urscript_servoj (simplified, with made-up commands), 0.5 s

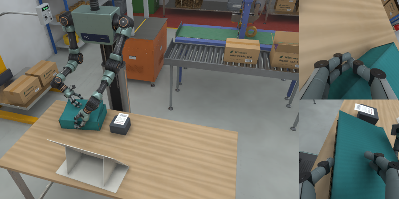R joints 0 -2 89 48 -87 -17, 427 -50 121, 3 76 -65, 96 16 24, 66, tips 0 -39 146, 12 39 146, -12 50 146. L joints 30 -11 41 30 -52 58, 616 1 64, 31 -56 -77, -42 -81 42, 0, tips 0 4 145, 12 -4 147, -12 -4 147. Torso joints 880. Base. Camera 1692 905 1297, -75 -24 -62, -28 96 -4
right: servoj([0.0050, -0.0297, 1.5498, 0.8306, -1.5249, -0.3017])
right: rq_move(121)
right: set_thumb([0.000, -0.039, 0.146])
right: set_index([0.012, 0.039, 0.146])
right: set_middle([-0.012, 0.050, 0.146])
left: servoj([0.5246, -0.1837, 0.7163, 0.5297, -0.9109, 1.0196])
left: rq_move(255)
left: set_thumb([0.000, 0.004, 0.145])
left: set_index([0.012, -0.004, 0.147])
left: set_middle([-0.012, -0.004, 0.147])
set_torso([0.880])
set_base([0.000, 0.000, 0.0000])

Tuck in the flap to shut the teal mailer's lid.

right: servoj([0.0501, -0.0318, 1.4341, 0.8153, -1.5405, -0.2780])
right: rq_move(162)
right: set_thumb([0.000, -0.034, 0.145])
right: set_index([0.012, 0.035, 0.146])
right: set_middle([-0.012, 0.041, 0.147])
left: servoj([0.5264, -0.1839, 0.7117, 0.5306, -0.9066, 1.0163])
left: set_index([0.012, -0.002, 0.146])
left: set_middle([-0.012, -0.002, 0.146])
set_base([0.000, 0.000, -0.0001])
